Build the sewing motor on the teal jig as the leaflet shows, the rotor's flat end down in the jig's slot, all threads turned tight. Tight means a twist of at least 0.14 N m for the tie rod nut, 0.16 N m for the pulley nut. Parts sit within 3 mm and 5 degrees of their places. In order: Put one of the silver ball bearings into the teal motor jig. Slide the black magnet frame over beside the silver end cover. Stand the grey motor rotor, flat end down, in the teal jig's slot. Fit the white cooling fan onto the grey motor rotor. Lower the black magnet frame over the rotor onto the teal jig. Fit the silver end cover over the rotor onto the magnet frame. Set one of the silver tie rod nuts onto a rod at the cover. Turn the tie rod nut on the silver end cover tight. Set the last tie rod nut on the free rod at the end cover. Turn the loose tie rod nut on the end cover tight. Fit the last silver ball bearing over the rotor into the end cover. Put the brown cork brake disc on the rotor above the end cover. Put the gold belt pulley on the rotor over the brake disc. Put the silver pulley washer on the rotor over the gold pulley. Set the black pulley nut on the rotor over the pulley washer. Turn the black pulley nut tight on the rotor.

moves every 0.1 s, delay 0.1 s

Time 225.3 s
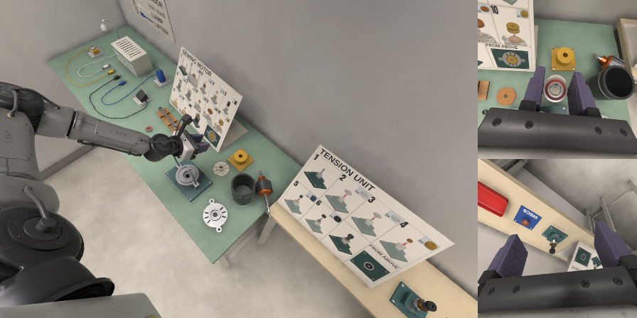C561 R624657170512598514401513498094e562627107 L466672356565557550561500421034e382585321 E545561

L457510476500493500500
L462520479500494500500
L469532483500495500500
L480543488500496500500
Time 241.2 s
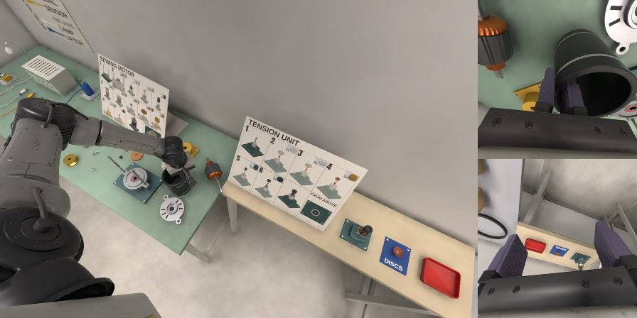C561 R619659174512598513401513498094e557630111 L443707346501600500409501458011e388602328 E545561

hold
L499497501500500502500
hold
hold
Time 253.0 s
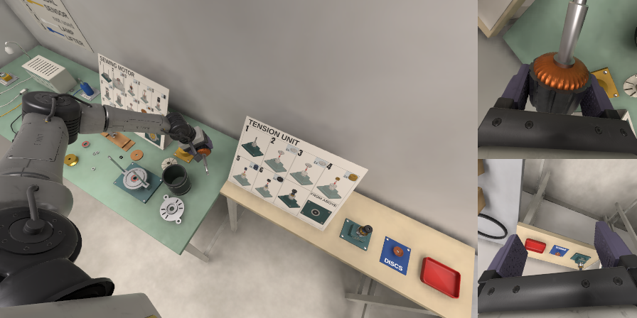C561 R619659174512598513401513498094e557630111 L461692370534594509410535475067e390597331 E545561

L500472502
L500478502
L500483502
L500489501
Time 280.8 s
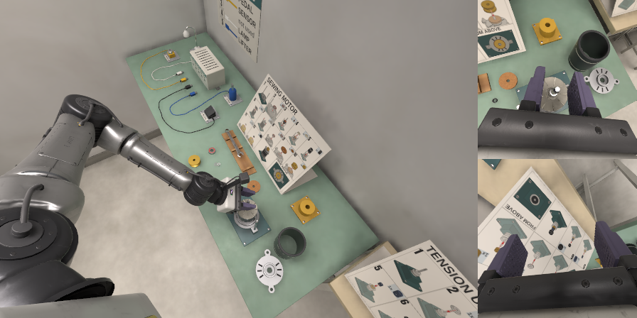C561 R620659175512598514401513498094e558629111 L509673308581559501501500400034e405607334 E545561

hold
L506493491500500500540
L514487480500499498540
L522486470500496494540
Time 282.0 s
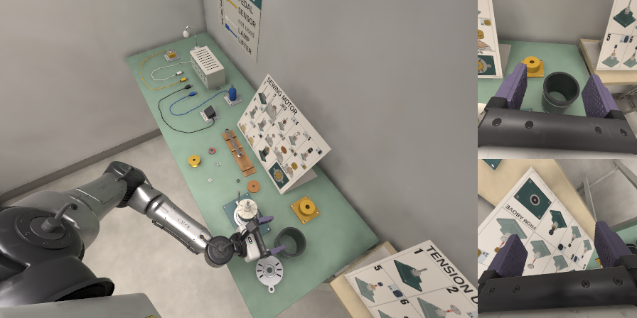C561 R620659175512598513401513498094e558629111 L530677281591517538538500408086e420649300 E545561

L509543486505491490500
L505537491504494494500
L503529494502497496500
L502516498501498498500
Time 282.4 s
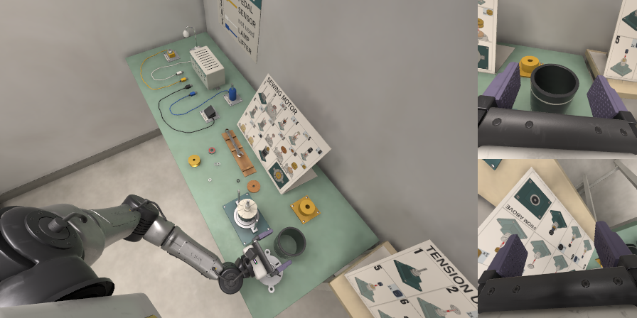C561 R620659175512598513401513498094e558629111 L533693275587501549549500413094e429656287 E545561

L501505500
hold
hold
L503516503500501501500
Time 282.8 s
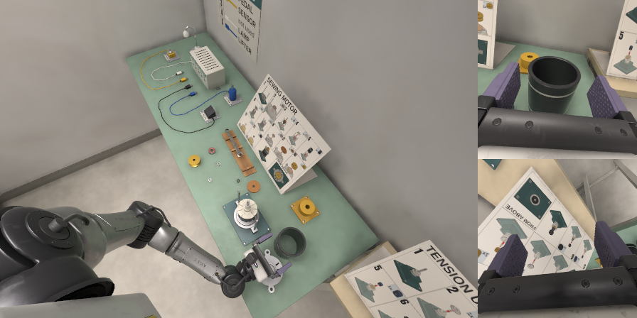C561 R620659175512598514401513498094e558629111 L534696275586500550550500414094e430657285 E545561

L507530505
L513526507
L516516507
L515507508
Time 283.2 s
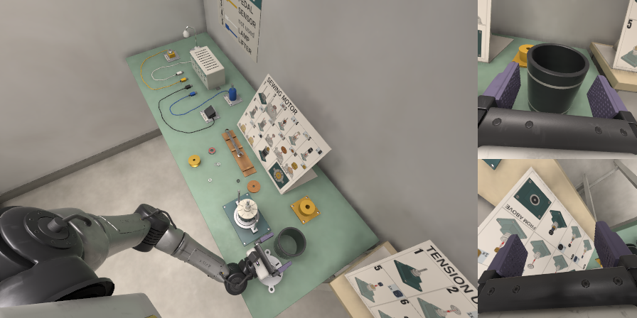C561 R620659174512598514401513498094e558629111 L537705277587500550550500413094e438658283 E545561

L512503508
L509501506
L507501504
L505500502
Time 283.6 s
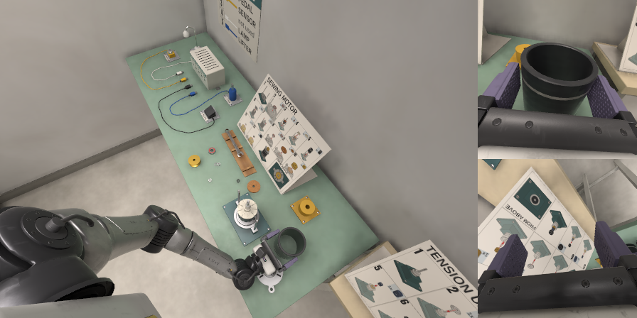C561 R620659175512598514401513498094e558629111 L542707280587500550550500413094e442658283 E545561

L502500501
L501500501500500500490
L501500501500500500490
L501499501500500500490
hold
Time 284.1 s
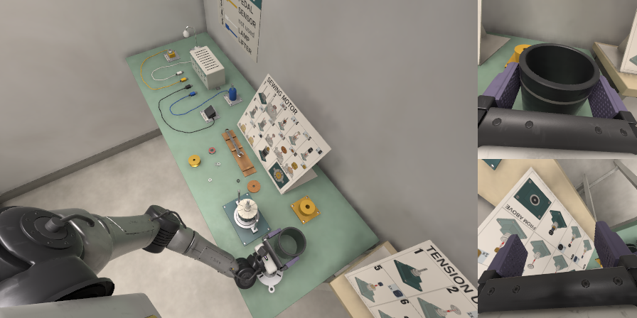C561 R620659175512598514401513498094e558629111 L543707280587500550550500413094e442658283 E545561

hold
hold
L501501500
L501503500
L501505500
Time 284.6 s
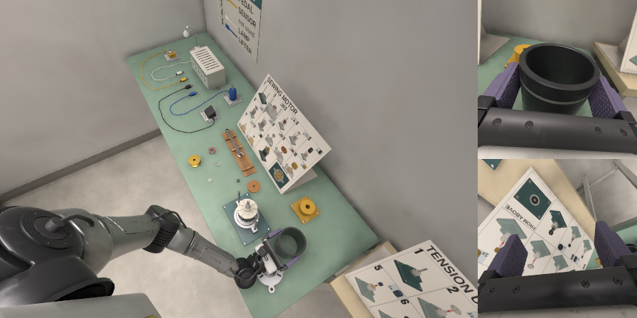C561 R620659175512598514401513498094e558629111 L543707280587500550550500413094e442658283 E545561

L501508500
L501509500
hold
L501505501
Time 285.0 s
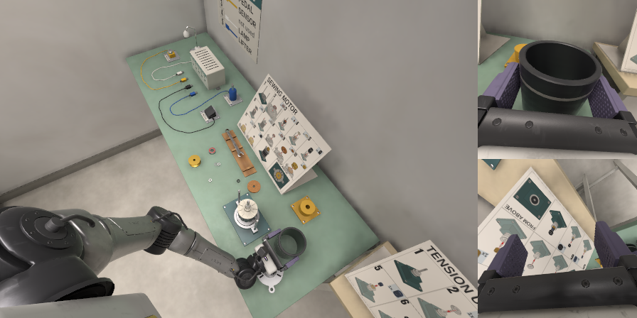C561 R620659175512598514401513498094e558629111 L543708280587499550550500413094e444658282 E545561

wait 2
L501500501
L501495501e497498507
L500485501
L500474501
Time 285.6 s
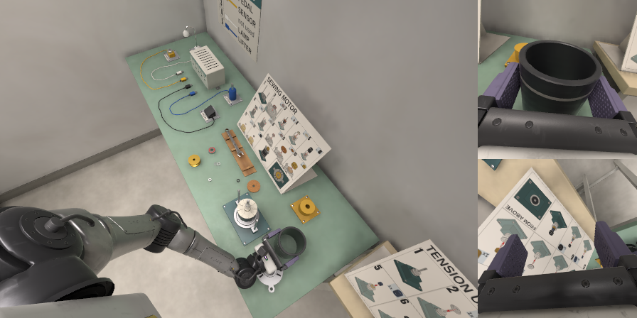C561 R620659174512598514401513498094e558629111 L543706281587502550550500413094e442658284 E545561

L498466503
L497461505
L494460506
L493461507
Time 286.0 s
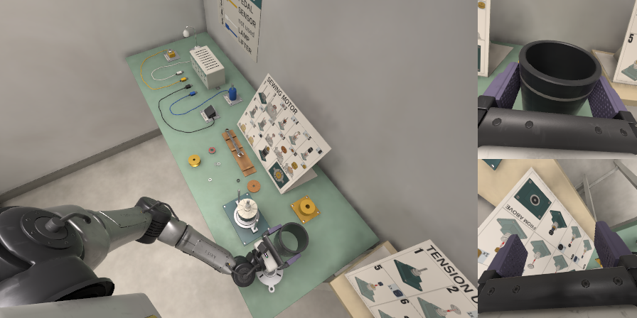C561 R620659175512598514401513498094e558629111 L541692282587502550550500413094e434655290 E545561

L493462507
L492462507e486491516
L490464508
L489464510
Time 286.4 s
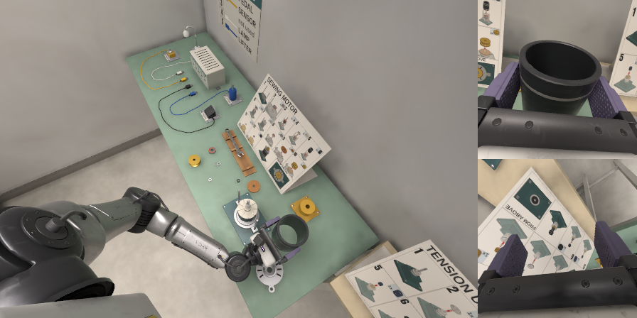C561 R620659174512598514401513498094e558629111 L537677285587502550550500413094e426652296 E545561

L487465511
L486466511
L485467511
L485467512
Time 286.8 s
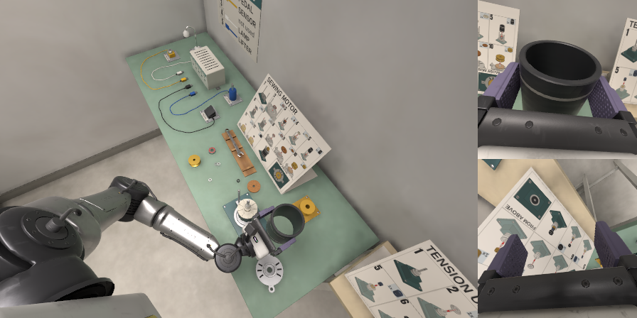C561 R620659174512598514401512498094e558629111 L530663289587502550550500413094e418647302 E545561

L483468513
L481470514e482483517
L479473516e480480518
L478476518e478478517
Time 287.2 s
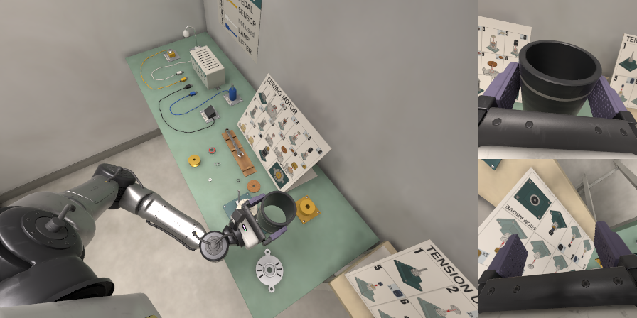C561 R620659174512598514401512498094e558629111 L522652295587502550550500413094e409640309 E545561

L475482519e475477514
L473488519e473476512
L475494518e476477510
L479497516e480479507
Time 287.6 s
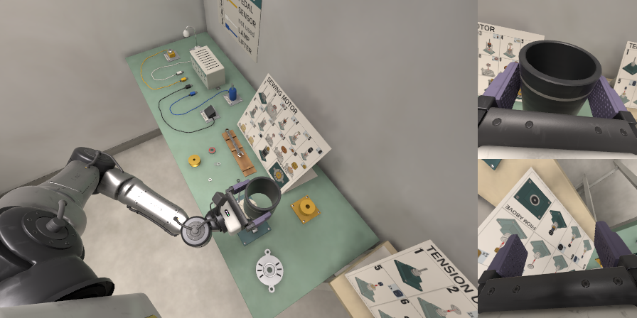C561 R620659175512598514401512498094e558629111 L510647303587502550550500413094e398629315 E545561

L484498513e485484505
L489498509
L495497505
L499497502
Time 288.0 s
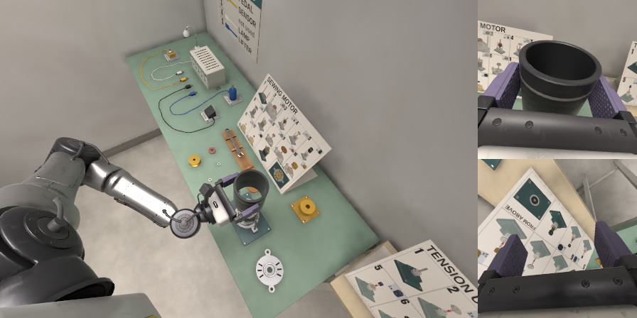C561 R620659175512598514401513498094e558629111 L505647307587502550550500413094e393624317 E545561

hold
hold
L500503501502499498500
L500510500502499497500
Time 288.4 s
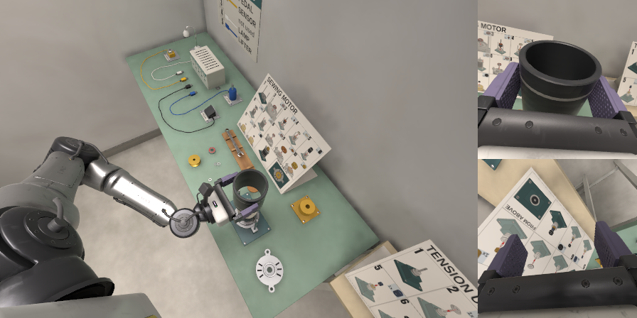C561 R620659175512598514401513498094e558629111 L505648307586501550550500414094e394624316 E545561

L500517499
L500520500
L500523501
L500525501
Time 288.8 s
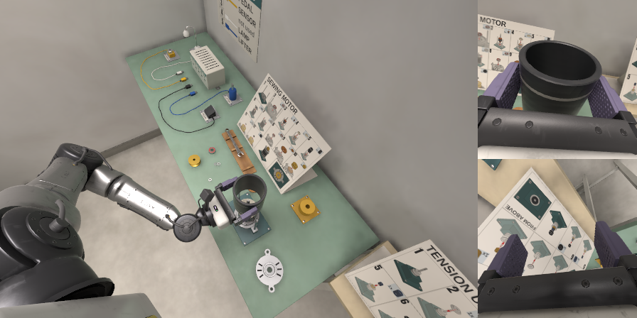C561 R620659175512598514401513498094e558629111 L505657307586499550550500414094e395628313 E545561

L500527501
L501527501
L501527501e509510494
L500527501e509510495
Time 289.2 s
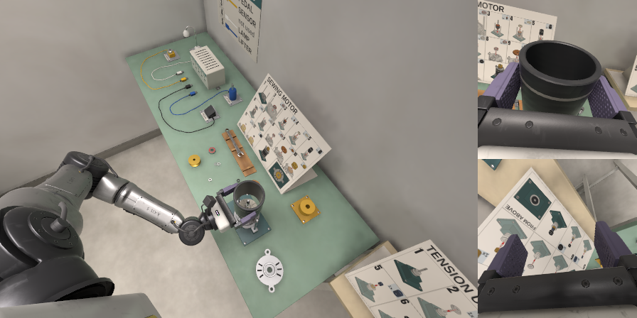C561 R620659174512598513401513498094e558629111 L505670307586499550550500414094e397633310 E545561

L500527501e509510494
L500527501
L501526501
L501525501
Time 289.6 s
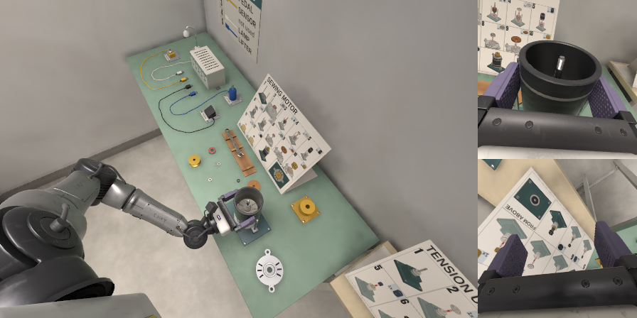C561 R620659174512598513401513498094e558629111 L505683307586499550550500414094e401638307 E545561

L500522501
L500519501
L500514501
L501510500
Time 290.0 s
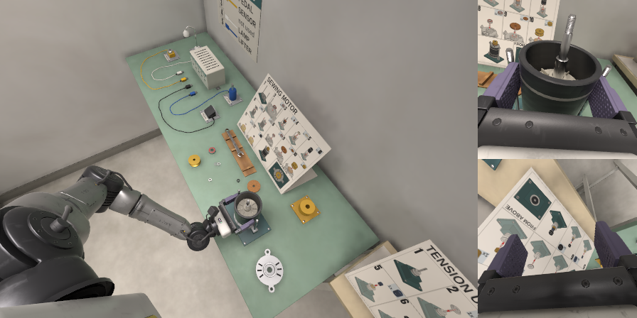C561 R620659175512598514401513498094e558629111 L505692307586499550550500414094e405641304 E545561

L501507501
L500505501
L500504501
L500503501
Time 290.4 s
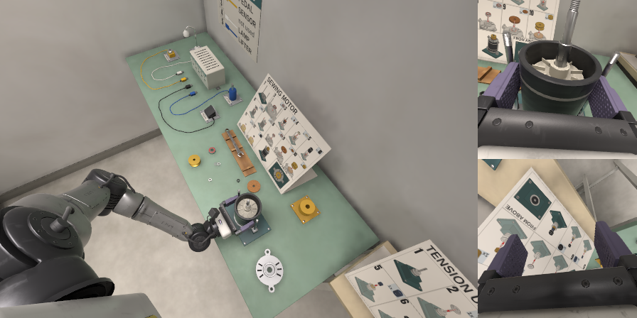C561 R620659175512598514401513498094e558629111 L505696307586500550550500414094e406643303 E545561

hold
hold
hold
L501500501500500500510
hold
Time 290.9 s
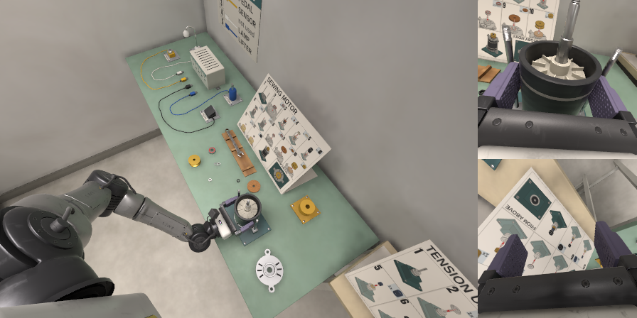C561 R620659175512598514401513498094e558629111 L505697307586499550550500414094e407643303 E545561

L500501500
L497503499
L491504496
L483503491
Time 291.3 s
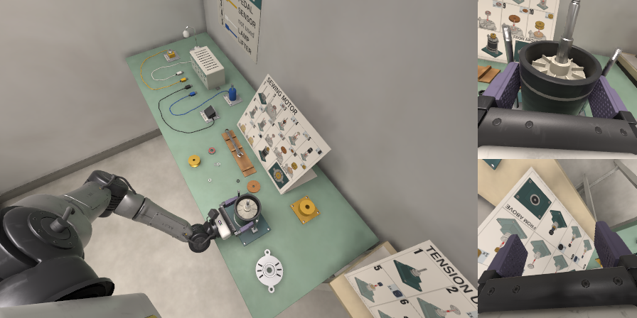C561 R620659175512598514401513498094e558629111 L504697306586499550550500414094e406643302 E545561

L479498488
L479493487
L483493490
hold
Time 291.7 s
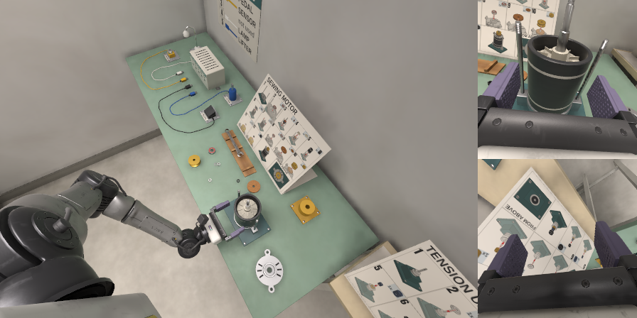C561 R620659175512598514401513498094e558629111 L495695301586499551551500414094e399641301 E545561

L499499499
hold
hold
L499488499500500500467
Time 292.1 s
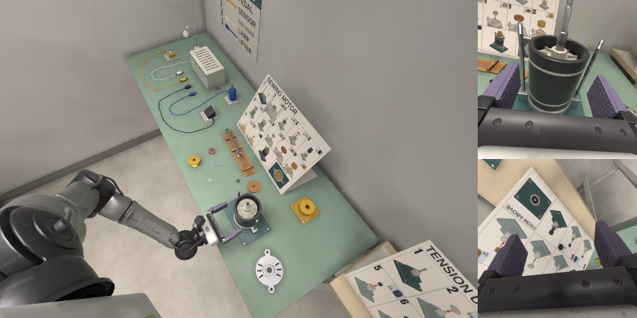C561 R620659175512598514401513498094e558629111 L495695301586499550550500414094e399641301 E545561

L500475497500501501500e491488510
L502468489499504503500e489484513
L505470478497508506500
L508486465496512509500
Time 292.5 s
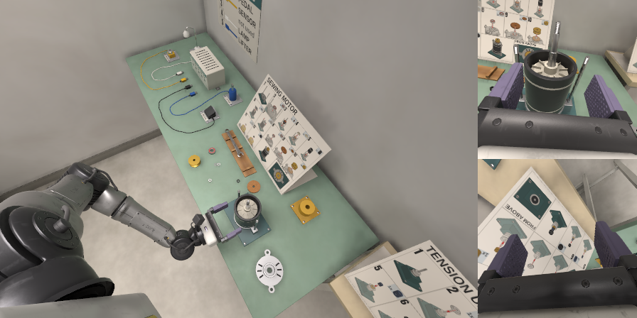C561 R620659175512598514401513498094e558629111 L496684296589505545545500411076e395635306 E545561

L512505457495516512500
L517519456496517514500
L520524459496518514500
L524527462497518515500e524512502
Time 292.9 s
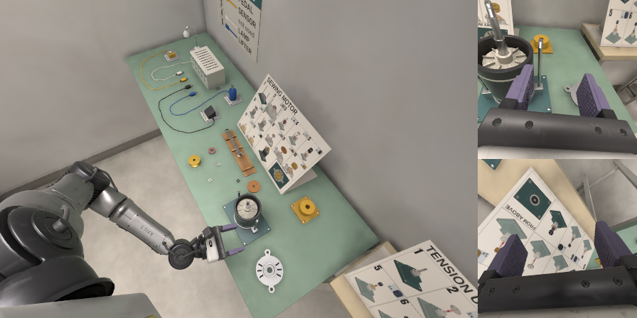C561 R620659175512598514401513498094e558629111 L502689278594525522522501403061e398638305 E545561

L527528466498518516500e532512505
L532526471499518515500e540511508
L534526475499518515500e549508513
L537525480500517515500
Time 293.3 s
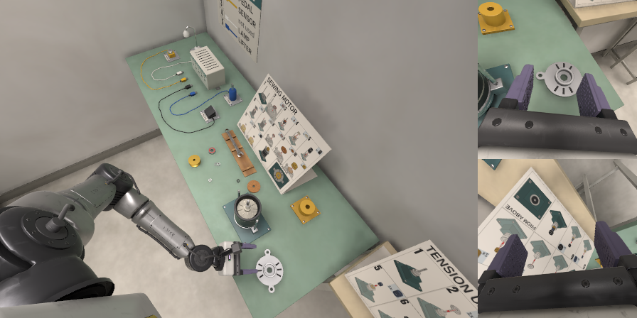C561 R620659175512598513401513498094e558629111 L516701264589546496496501400061e415642308 E545561

L537523484501516514500
L532519489502513512500
L524515493502510509500
L512508497
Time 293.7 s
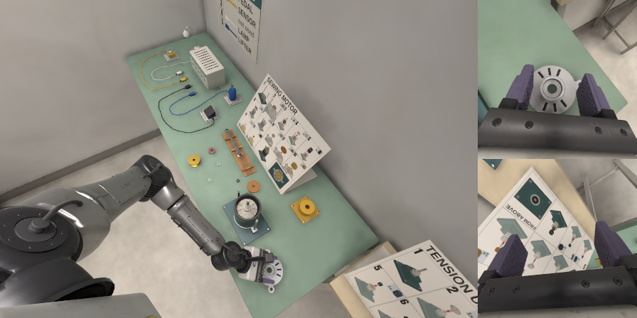C561 R620659175512598513401513498094e558629111 L530709259578560481476501403061e439641314 E545561

L503502499500501502500
hold
hold
L500510501
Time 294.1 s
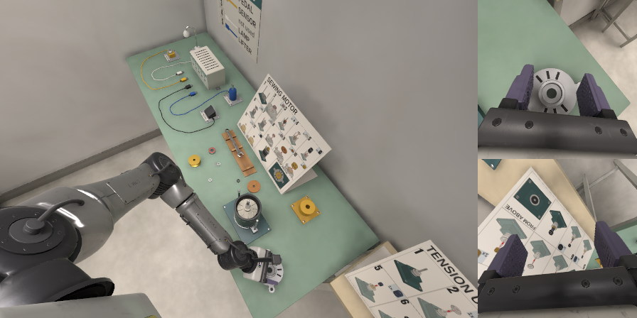C561 R620659175512598514401513498094e558629111 L530710259576561480475500403061e442640315 E545561

L499521501499500500500
L499524500
L499520500
L499514501
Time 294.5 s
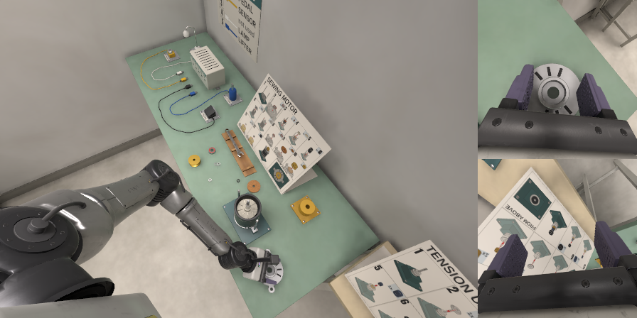C561 R620659175512598514401513498094e558629111 L530718259577561480474500403061e440645309 E545561

L500508501
L500503500
hold
hold
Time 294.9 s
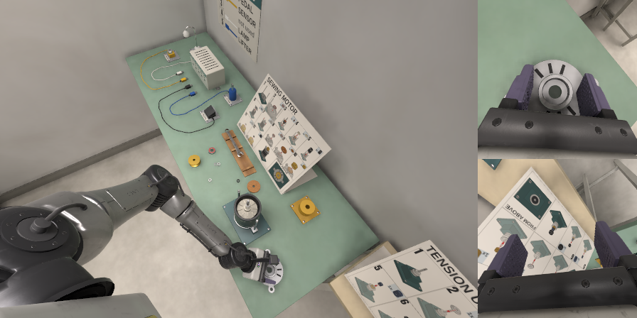C561 R620659175512598514401513498094e558629111 L530721259577561480475500403061e440646308 E545561

L500500500500500500460
L500500500500500500460
L500500500500500500460
L500500500500500500460
L500500500500500500460
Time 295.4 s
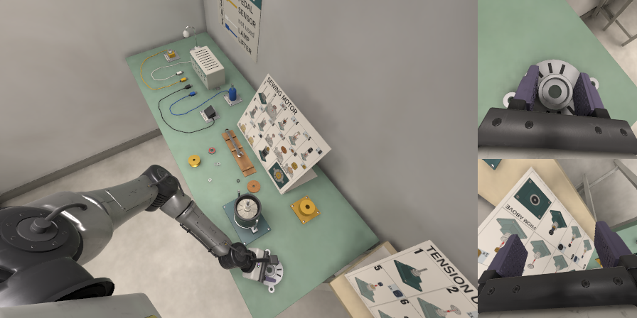C561 R620659175512598514401513498094e558629111 L530721259577561480475499403048e440646308 E545561

L500500500500500500490
L500500500500500500490
L500500500500500500490
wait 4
L501487503
L502472506
L505459512500499500500
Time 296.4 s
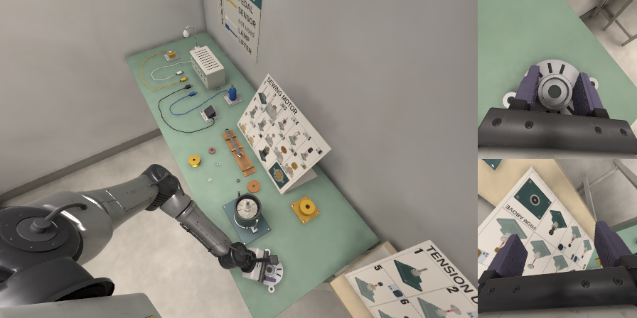C561 R620659174512598514401513498094e558629111 L530717260577561480475499403047e441642312 E545561

L505452516500498500500
L506449518500498500500
L506450520500498499500
L506451523500497499500
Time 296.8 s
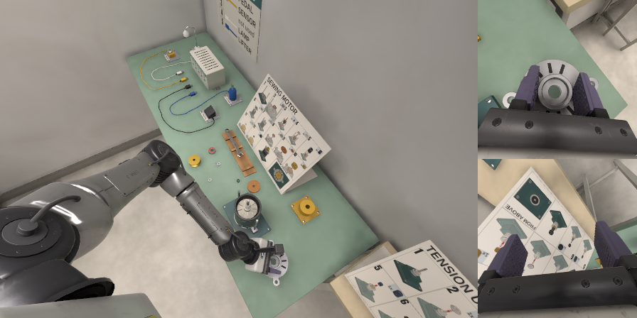C561 R620659175512598514401513498094e558629111 L532697267577561482477500403047e443629326 E545561

L505452525500496500500
L505454529500495500500
L504458533500495500500
L500462537500494500500
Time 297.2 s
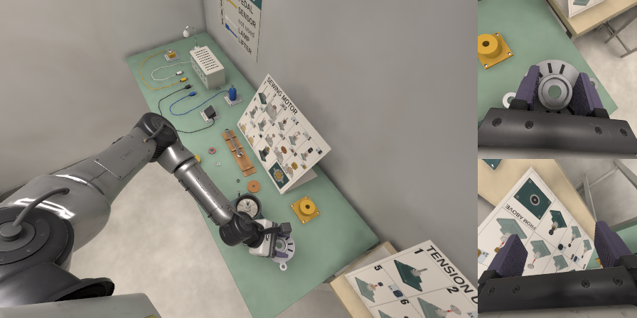C561 R620659175512598514401513498094e558629111 L534676279578561487484500401047e441615336 E545561

L495465541500492499500
L486470542500490499500
L476476540500489500500
L464485533500489500500
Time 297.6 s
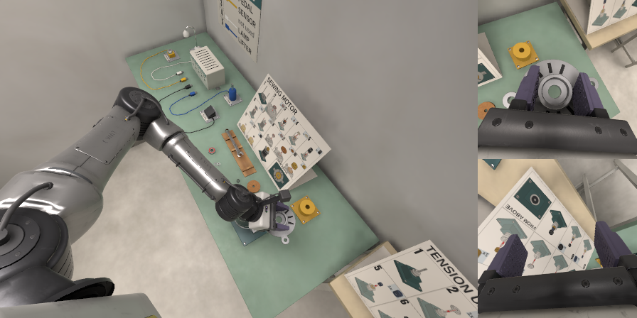C561 R620659175512598514401513498094e558629111 L530662296579561497497500400047e429603341 E545561

L455492525500489500500
L449497515500490500500
L449500508500491500500
L454501502500493500500
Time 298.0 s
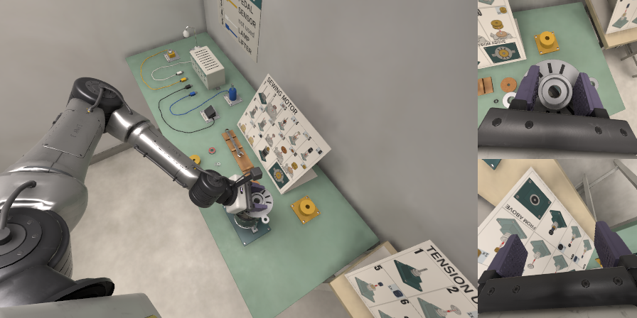C561 R620659175512598514401513498094e558629111 L510659305579561509512500401047e406598338 E545561

L462501499500494500500
L472501498500496500500
L480501498500498500500
L489501499500499500500
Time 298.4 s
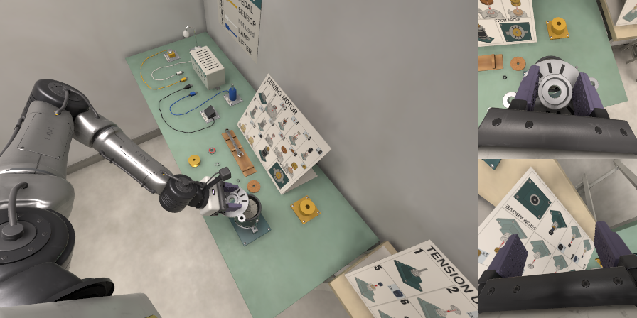C561 R620659175512598514401513498094e558629111 L495660305578561515520500402047e394595334 E545561

L494501499500499500500
hold
hold
hold
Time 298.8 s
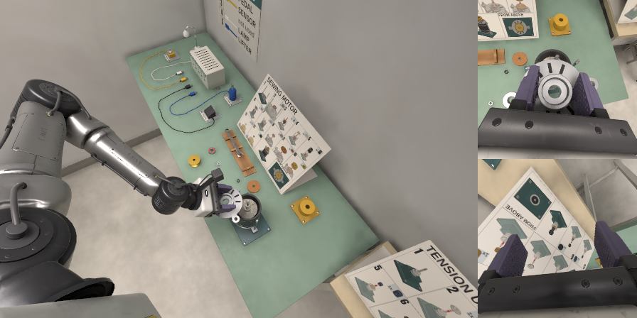C561 R620659175512598514401513498094e558629111 L493660305577561516521500402047e393595333 E545561

L508500501
L515501502
L519501503
L518501504501499499500
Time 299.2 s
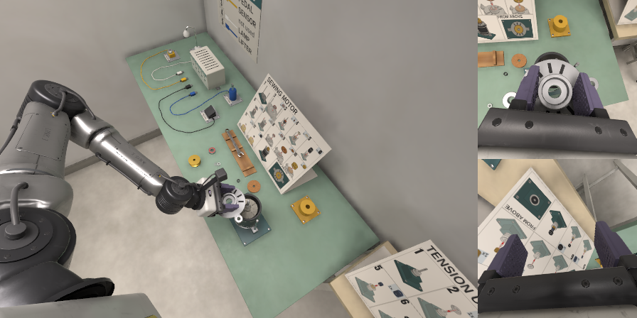C561 R620659175512598514401513498094e558629111 L497660305577561516521500402047e398597335 E545561

L517501504
L516502503
L517502503
L516502504
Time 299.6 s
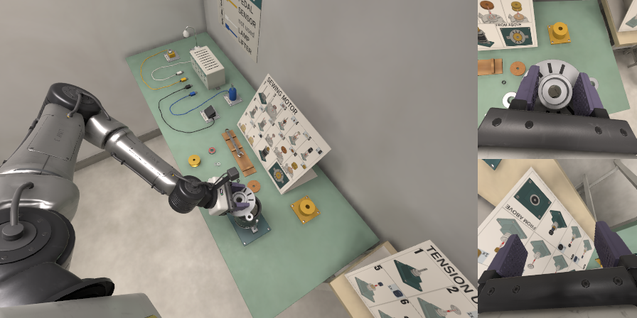C561 R620659175512598514401513498094e558629111 L504662307578561517521500402047e404601336 E545561

L514503504
L510504502
L505505501
L501505500
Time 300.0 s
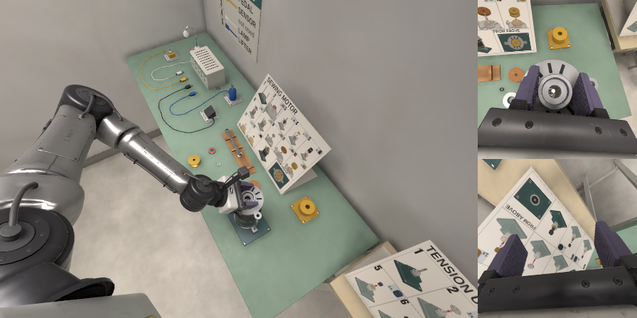C561 R620659175512598514401513498094e558629111 L510663308578560517521501402047e409603337 E545561

L500505500
L500506500
L500514500
L499522500
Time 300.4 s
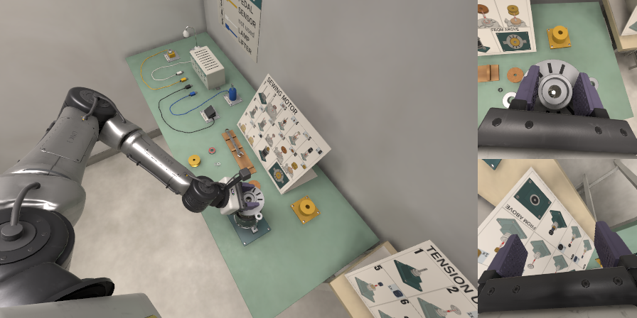C561 R620659175512598514401513498094e558629111 L510666308578560517521500402047e409605336 E545561

L499523500
L500519500
L500513500
L500509500
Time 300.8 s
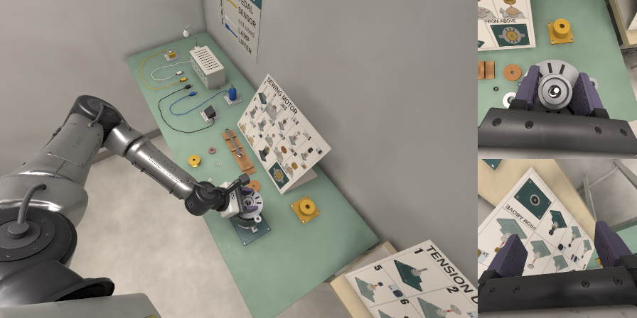C561 R620659175512598514401513498094e558629111 L510675308578560517521500402047e410609335 E545561

L500506500
L500506500
L500507500
L500508500
